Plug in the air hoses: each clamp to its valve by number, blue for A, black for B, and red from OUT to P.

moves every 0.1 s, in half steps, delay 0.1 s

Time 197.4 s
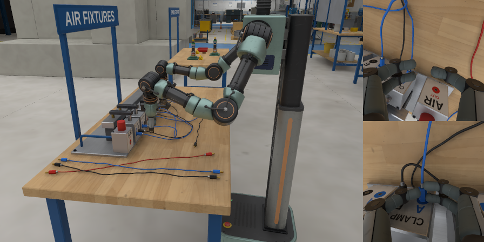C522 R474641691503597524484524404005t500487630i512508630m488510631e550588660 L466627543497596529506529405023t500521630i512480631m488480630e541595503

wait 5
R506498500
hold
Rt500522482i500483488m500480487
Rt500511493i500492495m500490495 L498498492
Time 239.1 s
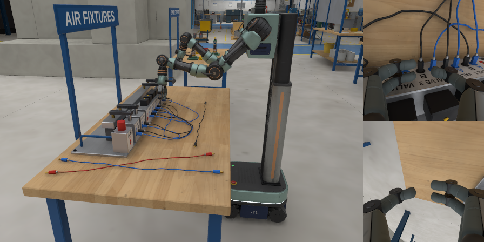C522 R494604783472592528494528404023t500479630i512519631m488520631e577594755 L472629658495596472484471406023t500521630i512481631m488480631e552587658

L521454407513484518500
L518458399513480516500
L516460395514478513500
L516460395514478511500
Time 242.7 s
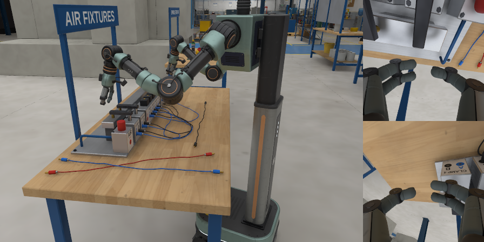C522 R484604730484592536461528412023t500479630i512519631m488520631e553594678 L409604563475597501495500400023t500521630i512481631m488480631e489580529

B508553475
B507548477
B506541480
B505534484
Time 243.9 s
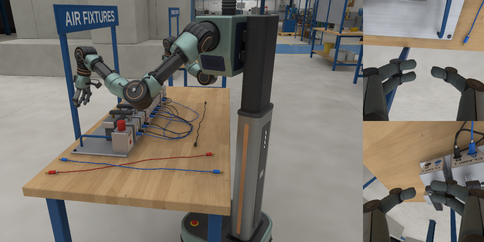C522 R478604715488592538452528417023t500479630i512519631m488520631e539594654 L385604558476597504484500401023t500521630i512481631m488480631e459580513

L500508486500500498500
L497518472500500496500
L494534448498500492500
L489546428498500488500
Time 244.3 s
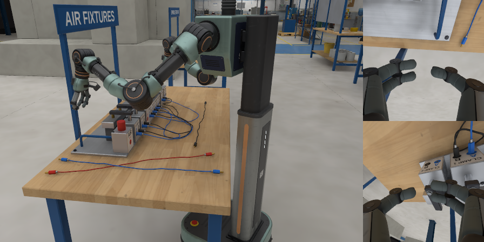C522 R477604715488592538452528417023t500479630i512519631m488520631e539594654 L384607553478597504484500401023t500521630i512481631m488480631e459579511

R504498500 L487556416498502486500
L485560412498502486500
L485562410498500486500
L485560412498500486500
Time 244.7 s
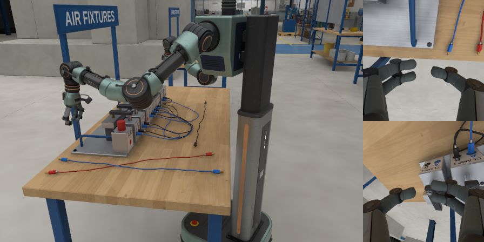C522 R478604715488592538452528417023t500479630i512519631m488520631e539594654 L381620536488599502483500401023t500521630i512481631m488480631e460576504

L487558414498500486500
L487552422498502488500
L492540438498502490500
L497526460498500494500
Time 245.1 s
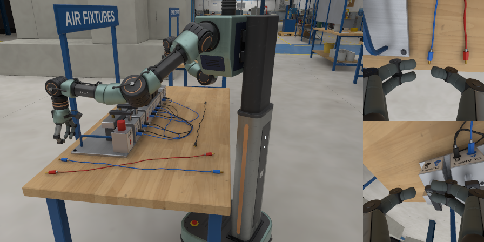C522 R478604715488592538452528417023t500479630i512519631m488520631e539594654 L378632518498600501483501402023t500521630i512481631m488480631e458573504

L499510482
L502500496498500500500
hold
hold
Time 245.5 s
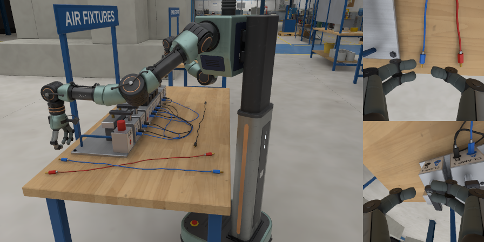C522 R478604715488592538452528417023t500479630i512519631m488520631e539594654 L377635515500600500483500402023t500521630i512481631m488480631e457573506

hold
hold
hold
L504496502
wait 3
L504510500
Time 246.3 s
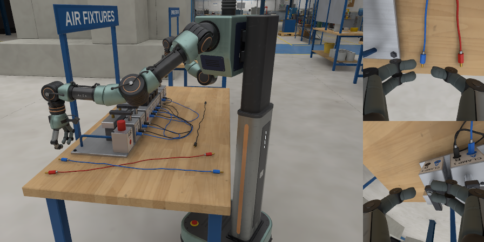C522 R478604715488592538452528417023t500479630i512519631m488520631e539594654 L377634515500600500483500401023t500521630i512481631m488480631e457573506

L504526502
L504548504500498500500
L502560502
L502562502
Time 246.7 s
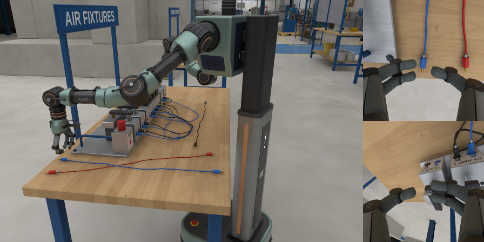C522 R478604715488592538452528417023t500479630i512519631m488520631e539594654 L377642515500600500484500401023t500521630i512481631m488480631e457575508

L502548502
L504530502
L504516502
hold
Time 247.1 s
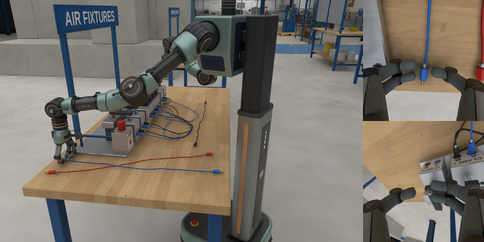C522 R478604715488592538452528417023t500479630i512519631m488520631e539594654 L377652516500600500484500401023t500521630i512481631m488480631e455576514

hold
hold
Lt500495500i500505500m500505500
hold
Lt500495500i500505500m500505500
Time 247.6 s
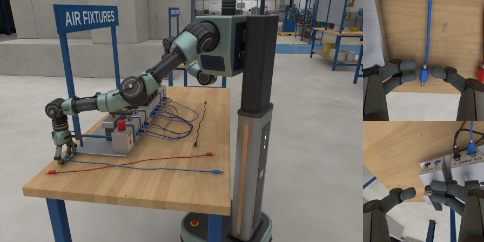C522 R478604715488592538452528417023t500479630i512519631m488520631e539594654 L377652516500600500484500401019t500519630i512482631m488482631e455577514

Lt500497500i500505500m500505500
Lt500497500i500505500m500505500
Lt500497500i500505500m500505500
Lt500502500i500505500m500500499
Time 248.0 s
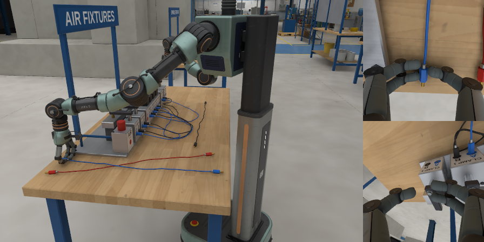C522 R478604715488592538452528417023t500479630i512519631m488520631e539594654 L377652516500600500484500401010t500515630i512488631m488487631e455577514

Li500505500m500499499
Lt500496497i500502498m500504498
hold
Li500500499
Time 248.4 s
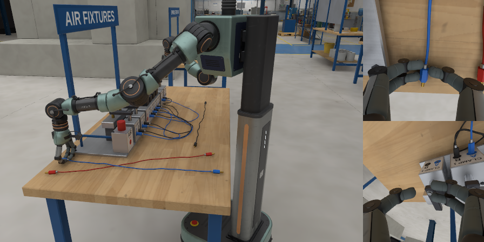C522 R478604715488592538452528417023t500479630i512519631m488520631e539594654 L377652516500600500484500401009t500515629i512492631m488488630e455577514

hold
L504498500t500497499
hold
hold
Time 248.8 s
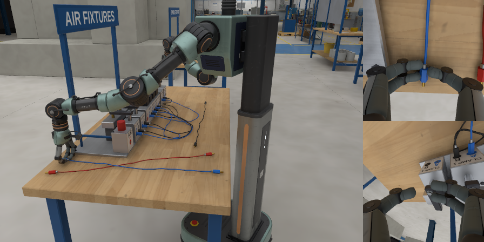C522 R478604715488592538452528417023t500479630i512519631m488520631e539594654 L377652516500600500484500401008t500514629i512491630m488488631e455577514

L504492500
L504482500
L504466500
L508450500t500497499i500503499m500504498
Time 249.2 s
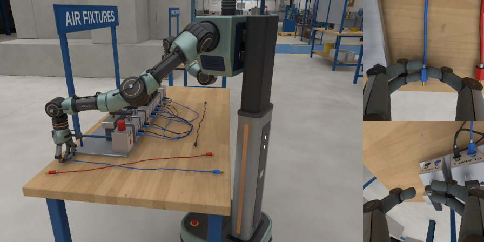C522 R478604715488592538452528417023t500479630i512519631m488520631e539594654 L377650516500600500484500401007t500514629i512491630m488489630e456577513

L514438498t500496499
L518436497t500495498m500505498
L514448498i500504498
L510464500t500494497m500506497
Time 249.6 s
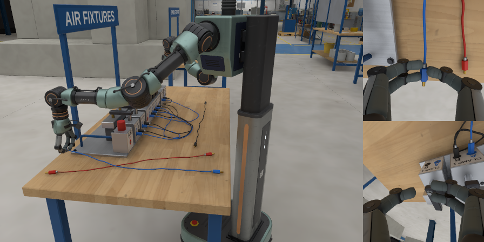C522 R478604715488592538452528417023t500479630i512519631m488520631e539594654 L380638515500600500484500401006t500513630i512491631m488489631e459575506

L506482502i500505498
Lt500493496i500505497m500507496
hold
Lt500492495i500506497m500508496
L504496500
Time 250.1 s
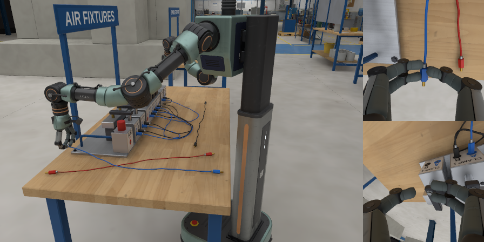C522 R478604715488592538452528417023t500479630i512519631m488520631e539594654 L380635515500600500484500401006t500513630i512492630m488489631e459574503

R504490500e498490500 L504488500t500491494i500507496m500509495e498492502
R502474500e498474500 L504472500e498476504
R502456500e498458502 L502456500t500490494i500508496e498460504
R504446500e496452502 L504444500e498454502
